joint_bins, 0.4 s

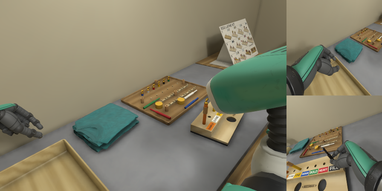R joints 121 119 -93 101 148 -62 1, 442 -460 68, 15 86 -48, 98 -17 0, 0, tips 15 37 125, 16 58 127, 7 44 67, -10 41 60, -21 40 54. L joints 125 63 -71 64 121 -88 2, 615 343 191, -19 -54 -82, -94 35 -1, 11, tips 15 -28 125, 15 -65 125, 6 -44 74, -10 -40 66, -22 -39 60. Torso joints 73. Base. Camera 121 386 489, 66 -57 -48, -68 -73 -7

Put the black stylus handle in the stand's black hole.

128 128 129 127 128 127 128 7 127 121 130 128 135 129 128 128 127 128 128 128 128 128 128 128 128 128 128 128 128 128 29 128 128 128 128 128 128 128 128 128 128 128 128 128 128 128 128 128 128 128
